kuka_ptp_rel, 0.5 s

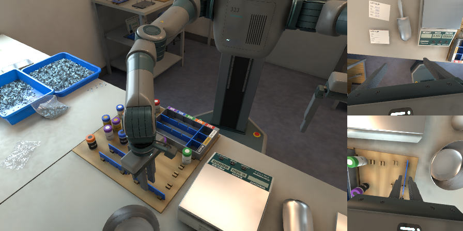R joints 89 8 -102 35 -81 82 -49, 817 -146 48, 0 0 -100, 97 -25 0, 22. L joints 106 49 -93 98 -78 97 -130, 609 311 237, 0 0 -100, 0 -100 0, 128. Torso joints 598. Base. Camera 1166 76 689, -69 -27 -67, -36 93 0

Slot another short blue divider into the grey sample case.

R: PTP_REL {A1 -0.87, A2 -0.51, A3 -0.05, A4 -1.22, A5 -0.18, A6 -0.61, A7 -0.66}
